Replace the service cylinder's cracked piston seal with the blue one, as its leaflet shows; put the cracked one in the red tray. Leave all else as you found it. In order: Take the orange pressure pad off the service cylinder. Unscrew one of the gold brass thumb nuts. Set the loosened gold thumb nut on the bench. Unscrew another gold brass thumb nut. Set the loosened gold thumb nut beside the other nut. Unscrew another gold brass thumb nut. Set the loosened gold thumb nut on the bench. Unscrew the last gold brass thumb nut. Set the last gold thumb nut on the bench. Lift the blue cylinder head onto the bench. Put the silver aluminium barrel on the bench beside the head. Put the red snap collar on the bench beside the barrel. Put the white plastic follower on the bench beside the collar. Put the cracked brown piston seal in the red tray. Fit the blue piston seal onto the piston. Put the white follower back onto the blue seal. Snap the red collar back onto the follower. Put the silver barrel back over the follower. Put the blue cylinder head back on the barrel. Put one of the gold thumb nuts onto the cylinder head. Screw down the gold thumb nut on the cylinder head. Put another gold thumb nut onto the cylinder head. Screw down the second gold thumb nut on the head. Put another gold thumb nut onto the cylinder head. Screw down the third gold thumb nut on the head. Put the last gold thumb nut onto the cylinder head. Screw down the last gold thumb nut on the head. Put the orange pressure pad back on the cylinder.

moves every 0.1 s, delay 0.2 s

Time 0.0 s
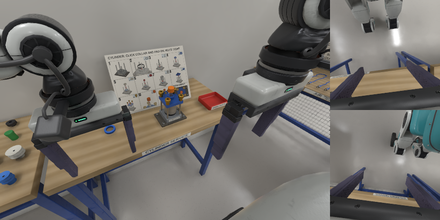C540 R543569296500600500411500455128e615500276 L462581291500600500411500454128e400514249 E473540

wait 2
R500499501500500501500
R500499503500501502500
R501498505500502503500e505506497
R501497507500503504500e506507496
R501497509500504505500e507510496
R501497511499504506500e508514497
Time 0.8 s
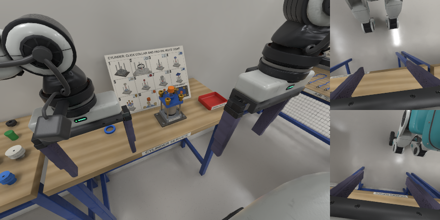C540 R543569297497600500410497456128e617502276 L462581291500600500411500454128e400514249 E473540

R501496512499504507500e509517498
R501496513499504508500e510520499
R501497514499504508500e510522500
R501498515498503508500e509524502
R500499515498502509500
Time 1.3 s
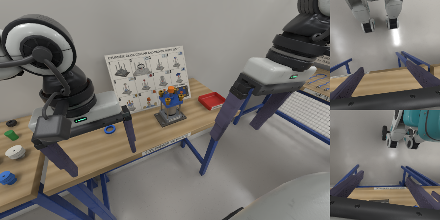C540 R543567304483599499408484464128e622511274 L462581291500600500411500454128e400515249 E473540

R498501516498502509500e506526505
R497502516498501509500e502526509
R495503516497500508500e501529513
R493504516497499508500e497528517
R490506516497497507500e495526519
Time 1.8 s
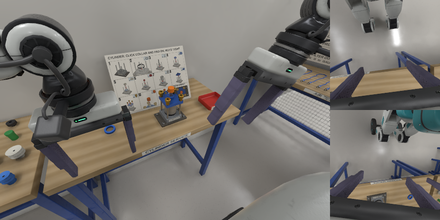C540 R542567312466594495412466468128e626525277 L462581291500600500411500454128e400515249 E473540

R487506516498495506500e491522523
R485506515498494504500e488520525
R483506515498494502500e485515526 Le500500500
R482506514499493501500e483510527
R481505515500492499500e480504527 Le500501500
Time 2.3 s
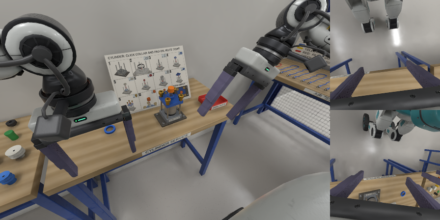C540 R536570321456589486419455463128e622539288 L462581291500600500411500454128e400515249 E473540

R481506513501492497500e480499526
R483504513502493496500e479494524 Le501499500
R485503513503493495500e479489522 Le501500500
R488501514504493493500e479486519
R490499514504494492500e479482517
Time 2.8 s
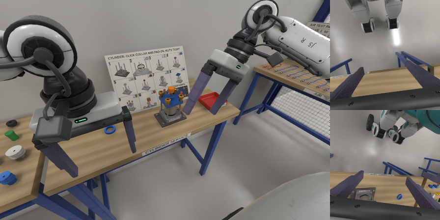C540 R526573328463591481423458452128e611540302 L462581291500600500411500454128e400514249 E473540

R493498515505495491500e479480515
R496496515506496491500e482480511
R498495515506497491500e484479508
R500494515506497491500e485479506
R502493515506498492500e486478504
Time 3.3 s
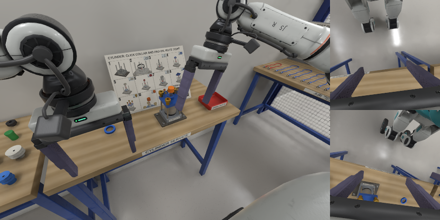C540 R522571336480597486423475441128e600530311 L462581291500600500411500454128e400514249 E473540

R503492514506499492500e489479501
R504492513505500493500e490481500
R505492511505500494500e492485500
R504493509504500495500e494488499
R503495507503500496500e495490499
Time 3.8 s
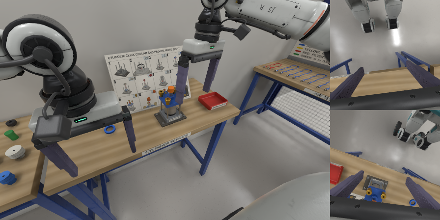C540 R524567344495600496422493437128e592519313 L462581291500600500411500454128e400514249 E473540

R502496505502500497500e497493499
hold
R501500500
hold
R500500500
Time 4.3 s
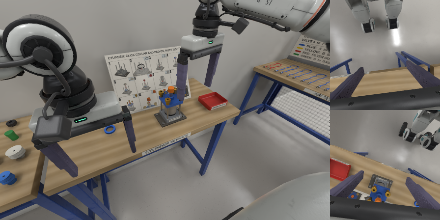C540 R525565347500600500422500437128e590515313 L462581291500600500411500454128e400514249 E473540

hold
R500501500 L500501500
R500507500e500507500 L500507500e500507500
R500515500e500515499 L500515500e500516500
R500520500e500520499 L500520500e500521500
R500518500e500519500 L500518500e500519500
R500513500e500515500 L500513500e500514500
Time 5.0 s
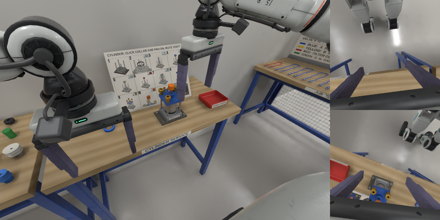C540 R525565347500600500422500437128e590513313 L462581291500600500411500454128e400513249 E473540

R500506500 L500506500
hold
hold
hold
hold
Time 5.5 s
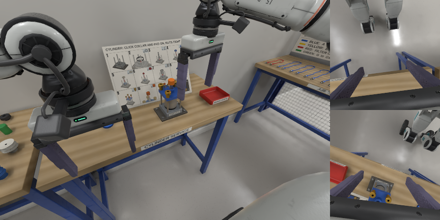C540 R525565347500600500422500437128e590515313 L462581291500600500411500454128e400514249 E473540

B500500498
B500500491
B501500482
B501500472
R501500500 B501500463
L501500500 B501500456
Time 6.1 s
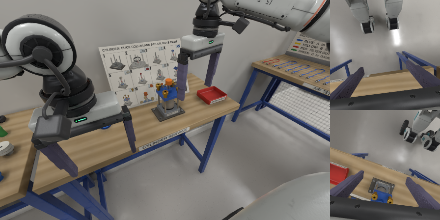C540 R525565347500600500422500437128e590515313 L462581291500600500411500454128e400514249 E473540

R501500500 B502500449
B502500441
L500500501 B502500435
R501500500 B502500430
B503500426
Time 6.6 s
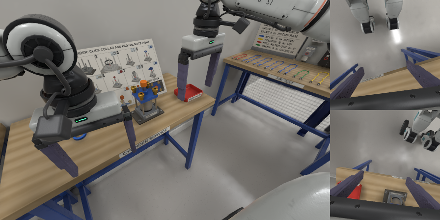C540 R525565347500600500422500437128e590515313 L462581291500600500411500454128e400514249 E473540

B503500422
B503499420
R501500499 L501500500 B502499419
B502500419
B502500419
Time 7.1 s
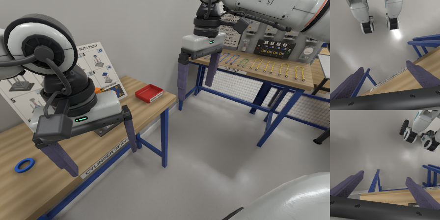C540 R525565347500600500422500437128e590515313 L462581292500600500411500454128e400514249 E473540

B503500421
B503500424
B502500428
B502500433
B502500439
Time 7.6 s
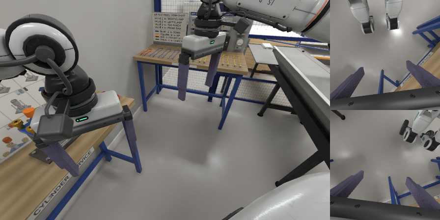C540 R526565346500600500422500437128e590515312 L462581292500600500411500454128e400514249 E473540

R499500500 L499500500 B502500446
B502500453
R499500500 B501500461
B501500469
L500500499 B501500478
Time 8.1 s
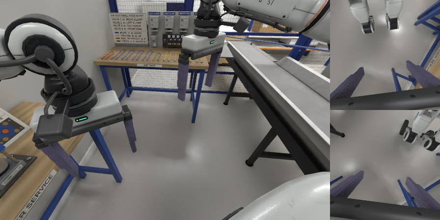C540 R525565346500600500422500437128e590515313 L462581292500600500411500454128e400514249 E473540

R499500500 B500500487
L499500500 B502500495
B511500499
R499500501 B525500500
B540500500
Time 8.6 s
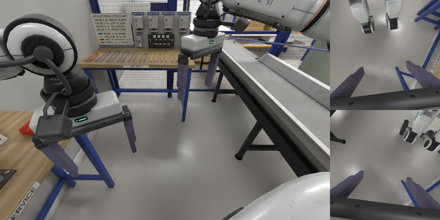C540 R525565347500600500422500437128e590515313 L462581291500600500411500454128e400515249 E473540

B551500500
L499501501 B556500500
B557500499
B552500499
B543500499
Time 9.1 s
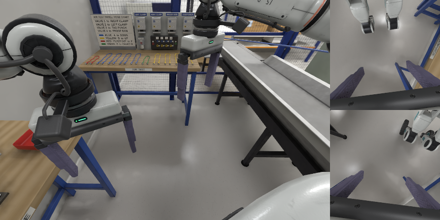C540 R525565347500600500422500437128e590515313 L462581291500600500411500454128e400514249 E473540

B530500500
B514500500
B503500503
B499500511
B500500522
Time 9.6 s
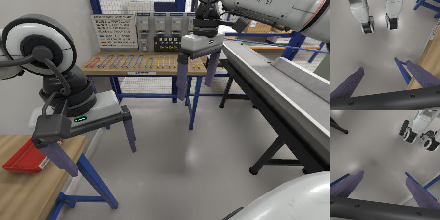C541 R525565346500600499422500437128e590515312 L462581291500600500411500454128e400514248 E473540

B502500533
R499500500 L499500500 B503500543
R499500500 B504500551
B504500559
R499500500 B504500565
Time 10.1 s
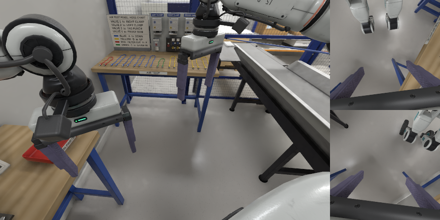C540 R525565347500600500422500437128e590515313 L462581291500600500411500454128e400515249 E473540

R499500500 L499500499 B504500571
B505500575
R499500500 B505500578
B505501579
B505501579
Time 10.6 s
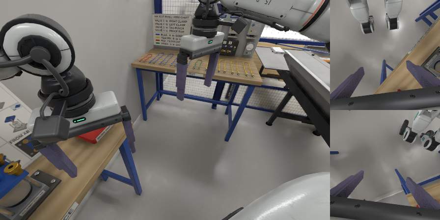C540 R524565347500600499422500437128e586515316 L461581291500600500411500454128e398515246 E473540

B505500578
B504500575
B504500570
B504500564
B503500558
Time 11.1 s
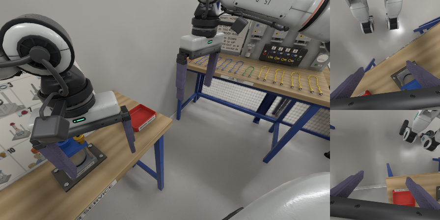C540 R524565347500600499422500437128e589515313 L461581291500600500411500454128e399515248 E473540

R501500500 B503501550
L501500500 B503500541
R501500500 B502500531
B501500521
B500500511
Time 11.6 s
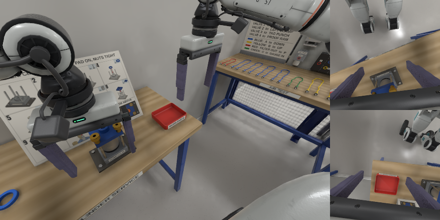C540 R525565347500600499422500437128e588515314 L461581291500600500411500454128e399515247 E473540

R501500500 L501500500
L501500501
hold
hold
hold
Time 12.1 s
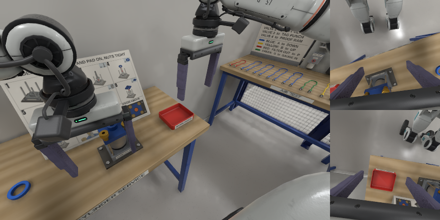C540 R525565347500600500422500437128e590515313 L462581291500600500411500454128e400515249 E473540

E510504
E535513
E566525
E589534
E593535
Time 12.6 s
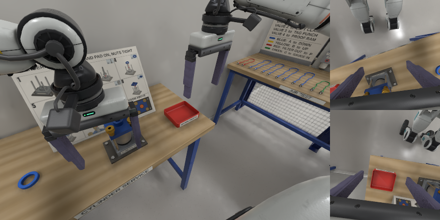C542 R534564344500600500418500443128e596514306 L467580294500600500408500462128e402514257 E478542

E573527
hold
hold
hold
hold
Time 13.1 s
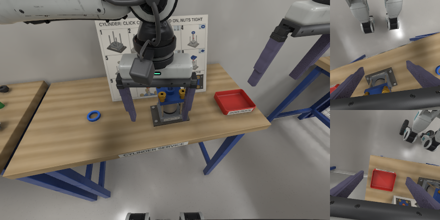C550 R577561324500600500402500479128e619511264 L495577303500600500400500499128e421510293 E500550

hold
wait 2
L501494502500499500460
L502488505500497500460
L504479512500496500460
L506471521500495500500
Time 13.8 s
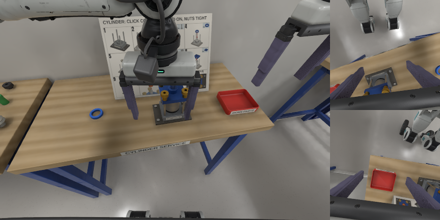C551 R578561323500600500402500480128e620511263 L496576303500600500400500500128e422510294 E500550

L508466528500495500500
L509466532500495500500
L509470532501494500460
L508476528501494500460
L507483524501494500460
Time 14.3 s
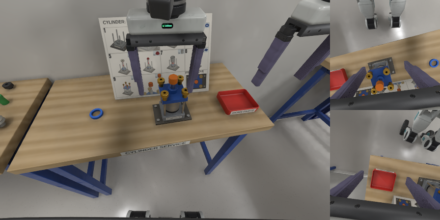C551 R578561323500600500402500480128e620511263 L500560315500600499400500491105e429505293 E500550

L506489520501495500476
L504497513501496500500
L502502507501497500500
L500503503
L500502501500499500500
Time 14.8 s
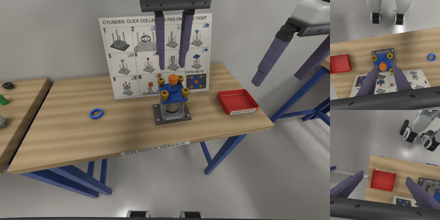C551 R578561323500600500402500480128e620511263 L503552327500600499402500481041e439503293 E500550

hold
hold
L502504503
L503510506501501500500
L504519508500502500500
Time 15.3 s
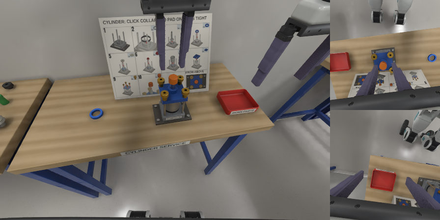C551 R578561323500600500402500480128e620511263 L503553328500600500402500479041e439503293 E500550

L503526507500502500500
L502527505
L501521502
L500514500
L499508500e498500500
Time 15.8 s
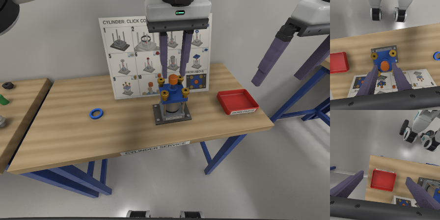C551 R578561323500600500402500480128e620511263 L505564331500600500402500481041e440508295 E500550

L500504500
hold
hold
L500500500500500500460
L500500500500500500460
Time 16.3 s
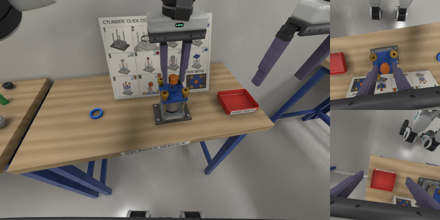C551 R578561323500600500402500480128e620510263 L505568331500600500402500481041e440509295 E500550

L500500500500500500460
hold
hold
L500500500500500500473
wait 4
L500496500
L499491500
L500487500
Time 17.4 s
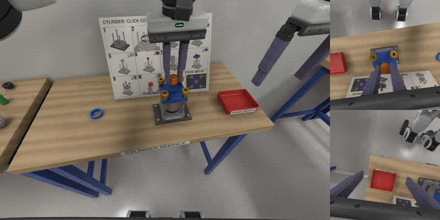C551 R578561323500600500402500480128e620510263 L505568331500600500402500481027e440509295 E500550

L500485500
L500485500
L499484500
L492492500
L483501502
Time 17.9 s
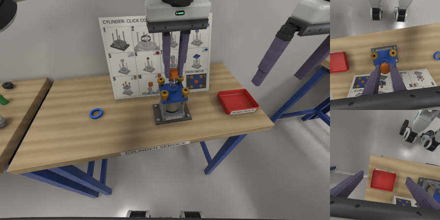C551 R578561323500600500402500480128e620510263 L505561331500600500402500481027e441507294 E500550

L471510503
L461518503
L457524503
L457530503
L460534503
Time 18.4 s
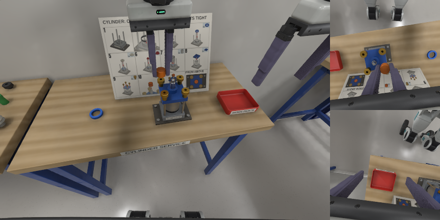C551 R578561323500600500402500480128e620510263 L493563332500600501402500481027e429508294 E500550

L464538502e468516495
L469542502
L474545502
L481545501
L488541501
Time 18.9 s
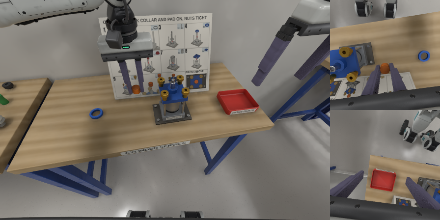C551 R578561323500600500402500480128e620511263 L473583334500600500402500481027e410517292 E500550

L494535501
L497528501
L498519500
L500511500
L500505500
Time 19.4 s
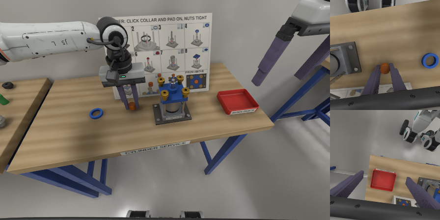C551 R578561323500600500402500480128e620510263 L466604334500600500402500481027e405528292 E500550

hold
hold
L500501500500500500515
hold
hold
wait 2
